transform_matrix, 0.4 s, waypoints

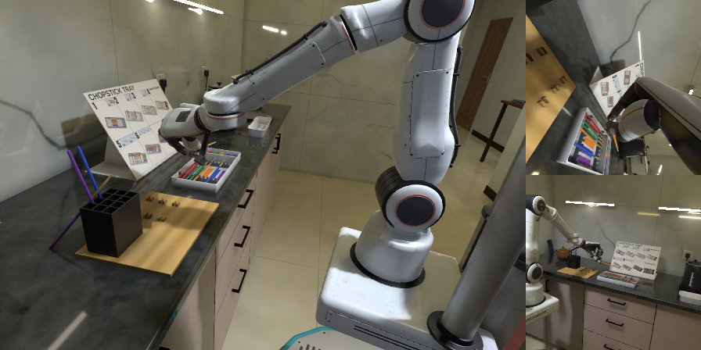R 653 -44 986, 23 -63 -74, 97 14 19, 0, tips 21 54 176, 23 76 179, 9 64 89, -14 60 80, -31 59 72. Base. Camera 162 647 1309, 31 -85 -42, -92 -37 9
matrix: 0.015 0.973 0.230 0.653 0.767 0.136 -0.627 -0.044 -0.641 0.186 -0.745 0.986; gripper: 0.000; thumb: 0.021 0.054 0.176; index: 0.023 0.076 0.179; middle: 0.009 0.064 0.089; ring: -0.014 0.060 0.080; little: -0.031 0.059 0.072
base: 0.000 0.000 0.000

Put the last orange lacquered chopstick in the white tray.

matrix: -0.008 0.965 0.263 0.645 0.667 0.201 -0.717 -0.083 -0.745 0.170 -0.646 0.939; thumb: 0.022 0.061 0.174; index: 0.024 0.069 0.176; middle: 0.009 0.063 0.090; ring: -0.014 0.061 0.080; little: -0.030 0.059 0.072
